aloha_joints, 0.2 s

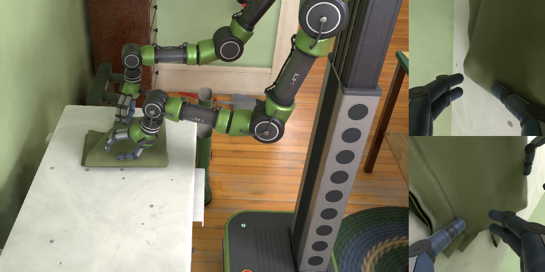R joints -7 27 63 2 -89 -67, 649 -64 886, 19 64 -74, 21 71 67, 34, tips 0 -26 146, 12 25 146, -12 25 146. L joints -11 9 88 -3 -83 12, 651 141 909, 81 2 -59, -59 -2 -81, 40, tips 0 29 146, 12 -28 147, -12 -28 147. Torso joints 717. Base. Camera 393 1362 1929, -2 -79 -61, -100 0 4
[-0.189, 0.150, 1.543, -0.048, -1.453, 0.212, 0.32, 0.000, 0.029, 0.146, 0.012, -0.028, 0.147, -0.012, -0.028, 0.147, -0.117, 0.467, 1.094, 0.034, -1.548, -1.169, 0.27, 0.000, -0.026, 0.146, 0.012, 0.025, 0.146, -0.012, 0.025, 0.146, 0.717, 0.000, 0.000, 0.000]

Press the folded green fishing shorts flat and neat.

[-0.189, 0.150, 1.523, -0.047, -1.435, 0.213, 0.32, 0.000, 0.029, 0.146, 0.012, -0.028, 0.147, -0.012, -0.028, 0.147, -0.116, 0.467, 1.085, 0.034, -1.541, -1.170, 0.34, 0.000, -0.035, 0.147, 0.012, 0.026, 0.146, -0.012, 0.025, 0.146, 0.717, 0.000, 0.000, 0.000]
